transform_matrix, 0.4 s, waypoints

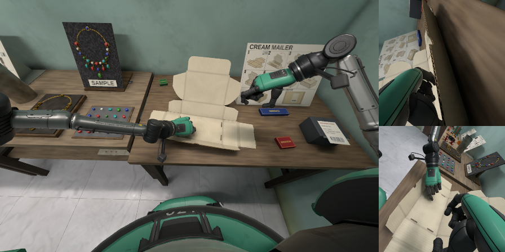R 409 -279 199, -3 7 -100, 29 96 6, 30, tips 16 16 107, 16 78 108, 7 44 74, -10 40 66, -21 39 60. L 463 -31 15, 62 -4 -78, 4 100 -2, 48, tips 13 -4 124, 15 -90 126, 6 -44 74, -10 -40 66, -21 -39 60. Base. Head -7 49. Camera 119 -9 524, 57 -8 -82, -12 -99 1
right matrix: -0.957 0.289 -0.033 0.409 0.286 0.956 0.071 -0.279 0.052 0.058 -0.997 0.199; gripper: 0.030; thumb: 0.016 0.016 0.107; index: 0.016 0.078 0.108; middle: 0.007 0.044 0.074; ring: -0.010 0.040 0.066; little: -0.021 0.039 0.060
left matrix: -0.781 0.038 0.624 0.463 0.019 0.999 -0.038 -0.031 -0.625 -0.018 -0.781 0.015; gripper: 0.048; thumb: 0.013 -0.004 0.124; index: 0.015 -0.090 0.126; middle: 0.006 -0.044 0.074; ring: -0.010 -0.040 0.066; little: -0.021 -0.039 0.060
base: 0.000 0.000 0.000
head: -0.117 0.850

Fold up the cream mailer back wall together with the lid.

right matrix: -0.957 0.289 -0.035 0.411 0.286 0.956 0.071 -0.280 0.054 0.058 -0.997 0.199
left matrix: -0.793 0.031 0.609 0.463 0.018 0.999 -0.029 -0.031 -0.610 -0.012 -0.793 0.004; gripper: 0.032; thumb: 0.024 -0.014 0.124; index: 0.019 -0.083 0.126; ring: -0.009 -0.040 0.066
head: -0.118 0.849
